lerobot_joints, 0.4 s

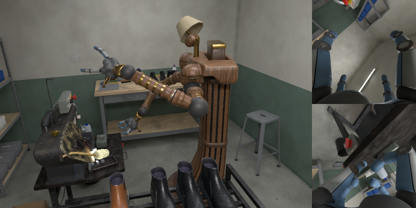R joints 47 64 -118 116 8 -69 82, 686 -92 784, 70 9 -71, 70 14 70, 15, tips 0 0 179, 34 0 132, 0 34 132, -34 0 132. L joints 95 93 -62 107 -30 35 50, 662 440 1524, 75 -66 0, 66 75 -4, 195, tips 0 110 179, 110 0 179, 0 -110 179, -110 0 179. Torso joints 324. Base. Camera 207 1886 1823, 8 -93 -36, -100 -7 -4
{"right_j1.pos": 47.1, "right_j2.pos": 64.3, "right_j3.pos": -118.1, "right_j4.pos": 115.8, "right_j5.pos": 8.3, "right_j6.pos": -68.9, "right_j7.pos": 81.8, "right_grip.pos": 8, "right_thumb_x.pos": 0.0, "right_thumb_y.pos": -0.3, "right_thumb_z.pos": 178.9, "right_index_x.pos": 34.3, "right_index_y.pos": 0.2, "right_index_z.pos": 132.3, "right_middle_x.pos": 0.2, "right_middle_y.pos": 34.4, "right_middle_z.pos": 132.3, "right_ring_x.pos": -33.9, "right_ring_y.pos": -0.1, "right_ring_z.pos": 132.2, "left_j1.pos": 94.8, "left_j2.pos": 93.0, "left_j3.pos": -62.5, "left_j4.pos": 107.3, "left_j5.pos": -29.7, "left_j6.pos": 35.4, "left_j7.pos": 49.7, "left_grip.pos": 100, "left_thumb_x.pos": 0.0, "left_thumb_y.pos": 109.8, "left_thumb_z.pos": 178.8, "left_index_x.pos": 109.8, "left_index_y.pos": 0.0, "left_index_z.pos": 178.8, "left_middle_x.pos": 0.0, "left_middle_y.pos": -109.8, "left_middle_z.pos": 178.8, "left_ring_x.pos": -109.8, "left_ring_y.pos": 0.0, "left_ring_z.pos": 178.8, "t1.pos": 324.4, "forward.pos": 0.0, "left.pos": 0.0, "turn_left.pos": 0.0}

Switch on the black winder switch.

{"right_j1.pos": 29.6, "right_j2.pos": 67.4, "right_j3.pos": -112.4, "right_j4.pos": 100.5, "right_j5.pos": 18.4, "right_j6.pos": -73.6, "right_j7.pos": 73.6, "right_grip.pos": 8, "right_thumb_x.pos": 0.0, "right_thumb_y.pos": -0.3, "right_thumb_z.pos": 178.9, "right_index_x.pos": 34.1, "right_index_y.pos": -0.4, "right_index_z.pos": 132.5, "right_middle_x.pos": 0.3, "right_middle_y.pos": 34.4, "right_middle_z.pos": 132.4, "right_ring_x.pos": -33.7, "right_ring_y.pos": -0.4, "right_ring_z.pos": 133.0, "left_j1.pos": 94.9, "left_j2.pos": 93.1, "left_j3.pos": -62.4, "left_j4.pos": 107.4, "left_j5.pos": -29.6, "left_j6.pos": 35.4, "left_j7.pos": 49.7, "left_grip.pos": 100, "left_thumb_x.pos": 0.0, "left_thumb_y.pos": 109.8, "left_thumb_z.pos": 178.8, "left_index_x.pos": 109.9, "left_index_y.pos": 0.0, "left_index_z.pos": 178.8, "left_middle_x.pos": 0.0, "left_middle_y.pos": -109.9, "left_middle_z.pos": 178.8, "left_ring_x.pos": -109.9, "left_ring_y.pos": 0.0, "left_ring_z.pos": 178.8, "t1.pos": 323.5, "forward.pos": -0.1, "left.pos": 0.0, "turn_left.pos": 0.0}
